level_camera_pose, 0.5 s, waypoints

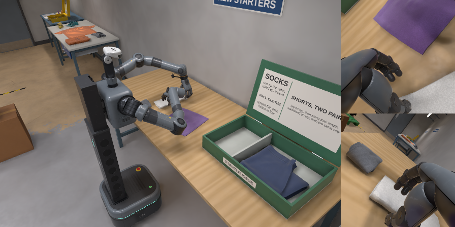R -94 1002 1646, -19 94 27, -54 -33 78, 50, tips 17 13 124, 27 80 125, 6 81 125, -16 80 121. L 52 1000 1753, -18 94 27, -55 -33 77, 50, tips 17 -14 123, 27 -80 124, 6 -80 124, -16 -80 121. Base. Camera 1076, -3 56 83, 100 6 0
R477750661481594527446467578050t500500500i500500500m500500500r500500500 L513750688482594527445467577050t500500500i500500500m500500500r500500500 B500500500

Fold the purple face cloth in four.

R478746659485597520445475580052t500499500i500501500m500501500 L515746685486597521444475579051t500501500i500499500r500499500
